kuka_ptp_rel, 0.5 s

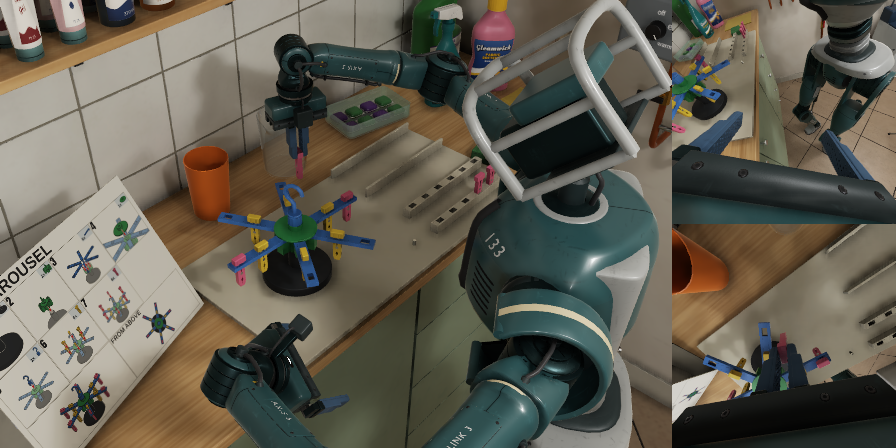R joints 93 50 -77 79 -91 106 80, 524 -333 212, -1 0 -100, -77 -63 1, 11. L joints 104 66 -110 109 -33 73 -117, 348 173 184, -37 -71 -60, -65 66 -38, 110. Torso joints 448. Base. Camera 138 927 1091, 19 -75 -63, -97 -24 0

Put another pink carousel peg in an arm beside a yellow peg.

R: PTP_REL {A1 -0.08, A2 -6.15, A3 -2.00, A4 -8.74, A5 -1.10, A6 -2.23, A7 7.64}
R: GRIP(0.0)
L: PTP_REL {A1 0.01, A2 -0.06, A3 0.01, A4 -0.11, A5 0.06, A6 0.07, A7 -0.01}
